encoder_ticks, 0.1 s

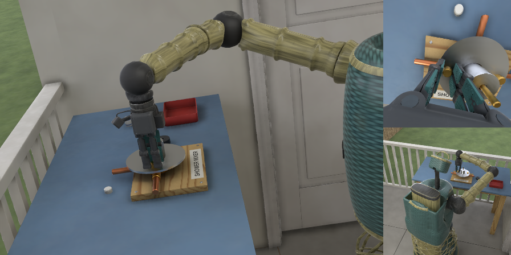R joints 107 18 86 97 106 89 -113, 692 112 84, 0 0 -100, 18 -98 0, 23. Torso joints 439. Base. Camera 163 1272 702, 30 -87 -39, -95 -27 -15
3262,2256,3026,3146,3252,3066,767,23,439,0,0,2048

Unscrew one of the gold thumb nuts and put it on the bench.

3283,2254,3000,3147,3270,3046,1057,23,439,0,0,2048
